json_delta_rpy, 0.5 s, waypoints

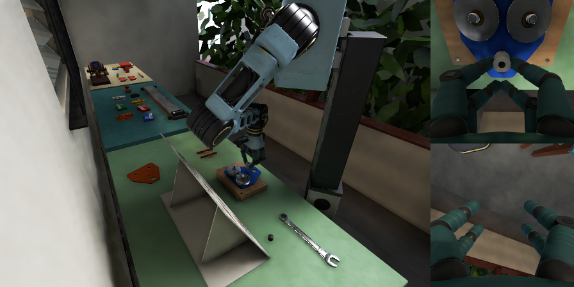R 264 -429 383, 0 0 -100, 99 -17 0, 56, tips 19 -36 130, 19 36 131, -19 36 131, -19 -36 131. L 173 68 84, 0 0 -100, 79 -61 0, 15, tips 19 15 131, 19 -16 131, -19 -8 130, -19 4 130. Base. Camera 1 823 620, 35 -79 -50, -92 -39 -2

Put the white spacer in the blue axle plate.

{"right": {"position": {"x": 0.1, "y": 0.0, "z": 0.0}, "rotation": {"roll": -0.1, "pitch": 0.0, "yaw": 0.0}, "grip": 0.51, "thumb": {"thumb_x": 0.0, "thumb_y": -0.4, "thumb_z": 0.0}, "index": {"index_x": 0.0, "index_y": 0.3, "index_z": 0.0}, "middle": {"middle_x": 0.0, "middle_y": -0.2, "middle_z": 0.0}}, "left": {"position": {"x": 0.2, "y": 0.3, "z": -14.2}, "grip": 0.01, "thumb": {"thumb_x": 0.0, "thumb_y": -7.6, "thumb_z": -2.6}, "index": {"index_x": 0.0, "index_y": 13.2, "index_z": -4.9}, "middle": {"middle_x": 0.0, "middle_y": 9.3, "middle_z": -4.0}, "ring": {"ring_x": 0.0, "ring_y": -8.9, "ring_z": -4.2}}}
